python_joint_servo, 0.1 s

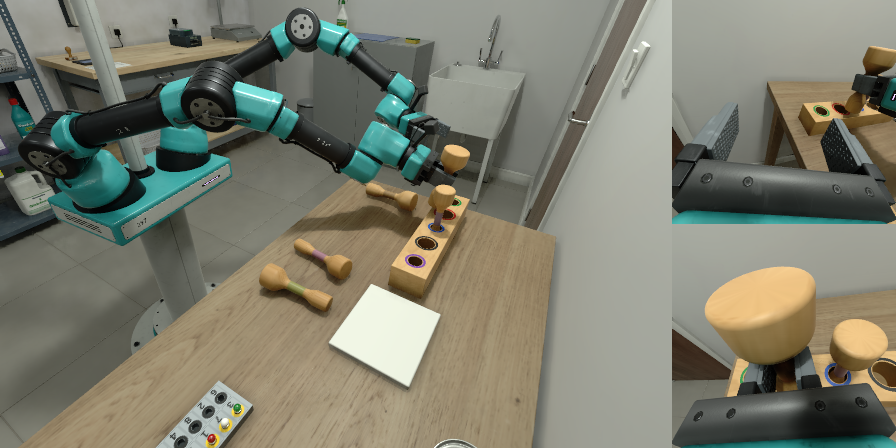R joints -20 72 60 -130 35 -58, 932 107 150, 96 -2 -30, -2 -100 1, 21. L joints 19 47 69 100 41 47, 844 363 159, 90 -44 -9, -44 -90 0, 94. Camera 980 -654 524, -33 74 -59, 90 42 4
right.servo_j([-0.352, 1.248, 1.050, -2.262, 0.612, -1.012])
right.gripper.move(0.021)
left.servo_j([0.335, 0.824, 1.209, 1.739, 0.723, 0.820])
left.gripper.move(0.094)

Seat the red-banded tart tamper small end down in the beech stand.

right.servo_j([-0.327, 1.312, 0.953, -2.422, 0.640, -0.894])
right.gripper.move(0.000)
left.servo_j([0.335, 0.824, 1.208, 1.738, 0.723, 0.821])
